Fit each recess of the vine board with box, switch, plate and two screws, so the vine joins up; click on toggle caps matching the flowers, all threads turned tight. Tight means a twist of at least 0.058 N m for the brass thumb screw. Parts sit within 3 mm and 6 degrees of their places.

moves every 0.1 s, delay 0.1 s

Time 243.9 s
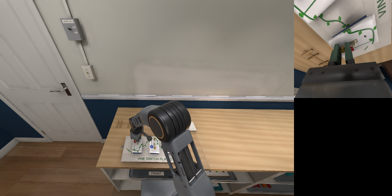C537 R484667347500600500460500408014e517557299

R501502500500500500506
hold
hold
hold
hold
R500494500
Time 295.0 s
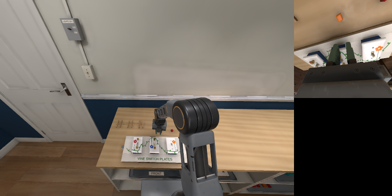C537 R524662359500600500600500494020e534553300

R544505513500452499500
R544505513500451500500
R544506514500451500500
R543506513500452500500
R544505513500453499500
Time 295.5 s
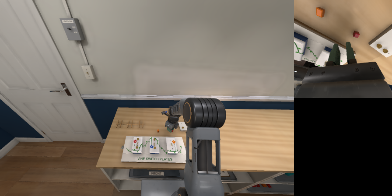C537 R549665367500600500565500576020e545557306

R544505513501453499500
R544505514501452500500
R544506514500452500500
R543506513500452499500
R540505512500455499500
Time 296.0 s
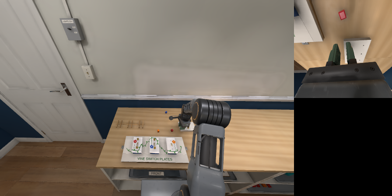C537 R573668374500600500480500598020e556563312

R535504511500461500500
R526503508500471500500
R517502505501481500500
R508501502501491500500
R502500501500497499500
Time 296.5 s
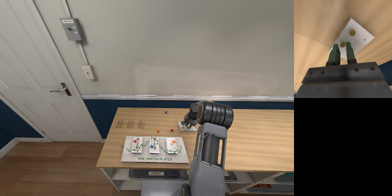C537 R588670379500600500431500572020e564570316

hold
hold
hold
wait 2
R500508500500500501500
R500515499
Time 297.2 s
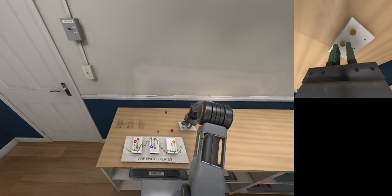C537 R588670379501600500430500572020e565570316

R501515499
R500511500
R500505500
R500502500
hold
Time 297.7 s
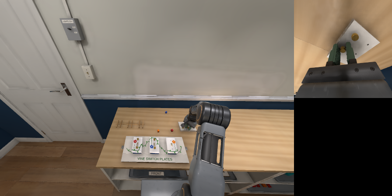C537 R588676379500600500430500572020e566573318

hold
R500500500500500500480
hold
hold
hold
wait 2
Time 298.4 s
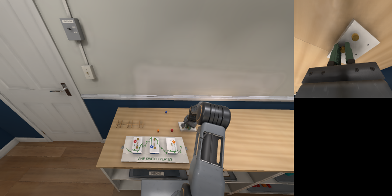C537 R588676379500600500430500572014e566573318

hold
hold
R500491500
R499481499
R491475493500497500500
R481475486500493500500
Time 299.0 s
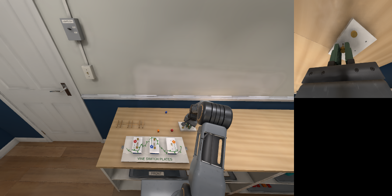C537 R587671378500600500430500571014e565571316

R470481478500489500500
R462490473499486500500
R459494470499485500500
R458495469500485501500
R458496469500485501500
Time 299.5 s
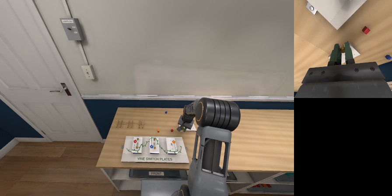C537 R569663364500600500415500553014e555558306

R459496470500485500500
R459496470500485500500
R462496472499487501500
R471497479499490501500
R481498487500493500500
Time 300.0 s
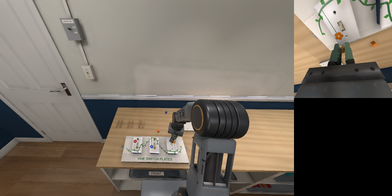C537 R547661348500600500404500528014e545549294

R491499493
hold
hold
hold
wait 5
R501504502500499500500
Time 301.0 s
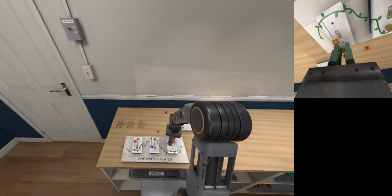C537 R544661346500600500403500524014e543547291

R501508502
R500507501
R500504499
R500503499
R500503500
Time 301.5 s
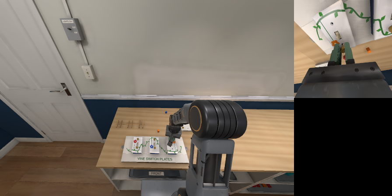C537 R544664346500600500403500523014e544549293

hold
hold
hold
R500504500
R500508500
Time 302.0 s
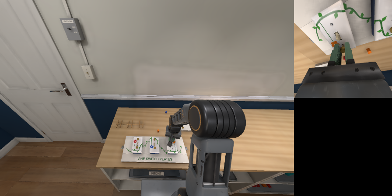C537 R544665346500600500403500523014e543549294

hold
hold
R500502500499525500500
R500502500499550500500
R500502500500558500500
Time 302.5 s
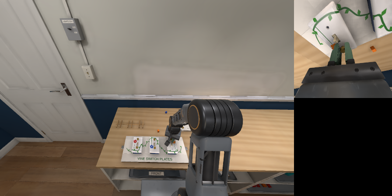C537 R544666346500600500412500547014e543550295

R500502500500559500500
R500502500500559500500
R500502500500559500500
R500502500499560500500
R500502500499559500500
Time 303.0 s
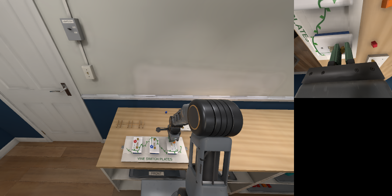C537 R544666346500600500504500600014e544550295

R500502500500559500500
R500502500500560500500
R500502500499559500500
R500502500499559500500
R500502500500560500500
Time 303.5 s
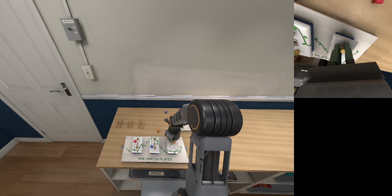C537 R544666346500600500591500541014e544550295

R500502500500560500500
R500502500500559500500
R500502500499559500500
R500502500499560500500
R500502500500560500500
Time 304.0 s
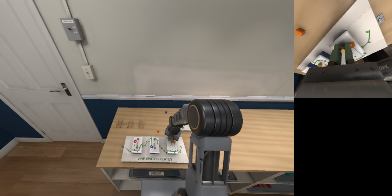C537 R544666346500600500576500435014e544550295

R500502500500560500500
R500502500500560500500
R500502500500559500500
R500502500500559500500
R500502500499559500500
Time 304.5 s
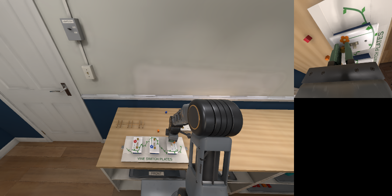C537 R544666346500600500475500403013e544550295

R500502500499560500500
R500502500500559499500
R500502500500555499500
R500502500500535500500
hold
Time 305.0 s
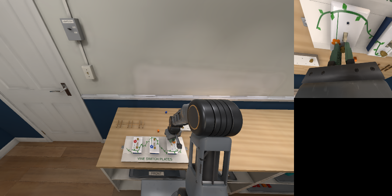C537 R544666346500600500404500473013e543550295

R500502500500502500500
hold
R500502500500501500510
R500502500500500500506
hold
hold
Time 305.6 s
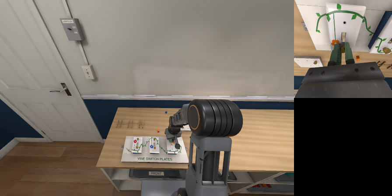C537 R544667346500600500402500478018e544550295

R500499500
R500492500500498500500
R500486500500493500500
R500490500500477500500
R500496500500460500500
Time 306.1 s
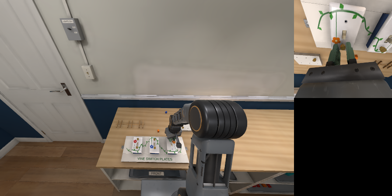C537 R544663346500600500405500469019e543549293

R500500501500450500500
R500500500500447500500
R500500500500445500500
R500500500500445500500
R500500500500445500500
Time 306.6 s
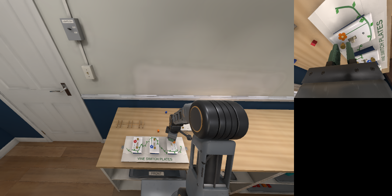C537 R544663346500600500473500404019e543548292

R500500500500445500500
R500500500500446500500
R500500500500445500500
R500500500500445500500
R500500500500446500500
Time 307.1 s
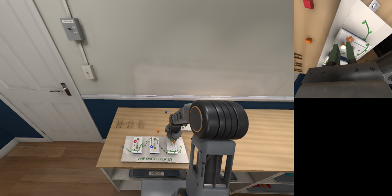C537 R544663346500600500570500428019e543548292

R500500500500445500500
R500500501499446500500
R500500501499446500500
R500500500500445500500
R500500500500445501500
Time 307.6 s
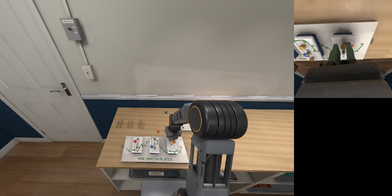C537 R544663346500600499597500524019e543548293

R500500500500446501500
R500500500500445500500
R500500500501445500500
R500500500501445500500
R501500500500445500500
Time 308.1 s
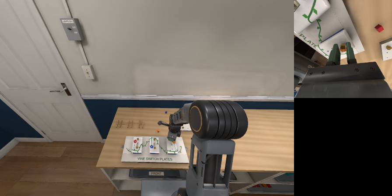C537 R544663346500600500527500596019e543548293

R500500500500446500500
R500500500500445500500
R500500500500445500500
R500500500500446500500
R500500500500448500500
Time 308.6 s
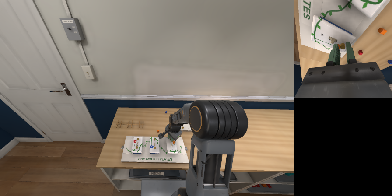C537 R544663346500600500431500572019e543548292

R500501500500455500500
R500507500500471500500
R500512500500487501500
R500509500
hold
